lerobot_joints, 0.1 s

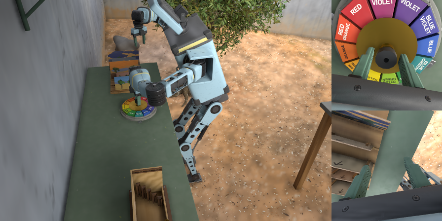R joints 122 77 -76 132 109 -107 119, 331 -337 237, 0 0 -100, -87 -49 1, 62. L joints 109 44 -96 123 -96 84 92, 397 163 70, 1 -1 -100, -21 98 -1, 46. Torso joints 447. Base. Camera 437 1589 1071, -12 -79 -61, -99 16 -1
{"right_j1.pos": 122.2, "right_j2.pos": 76.5, "right_j3.pos": -75.7, "right_j4.pos": 131.7, "right_j5.pos": 108.7, "right_j6.pos": -106.6, "right_j7.pos": 119.1, "right_grip.pos": 56, "left_j1.pos": 109.3, "left_j2.pos": 43.5, "left_j3.pos": -95.6, "left_j4.pos": 122.9, "left_j5.pos": -95.8, "left_j6.pos": 84.4, "left_j7.pos": 91.9, "left_grip.pos": 41, "t1.pos": 446.9, "forward.pos": 0.0, "left.pos": 0.0, "turn_left.pos": 0.0}

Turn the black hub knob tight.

{"right_j1.pos": 122.2, "right_j2.pos": 76.6, "right_j3.pos": -75.7, "right_j4.pos": 131.7, "right_j5.pos": 108.7, "right_j6.pos": -106.6, "right_j7.pos": 119.1, "right_grip.pos": 56, "left_j1.pos": 108.9, "left_j2.pos": 43.4, "left_j3.pos": -95.2, "left_j4.pos": 122.7, "left_j5.pos": -95.7, "left_j6.pos": 84.8, "left_j7.pos": 121.4, "left_grip.pos": 41, "t1.pos": 446.9, "forward.pos": 0.0, "left.pos": -0.1, "turn_left.pos": 0.0}
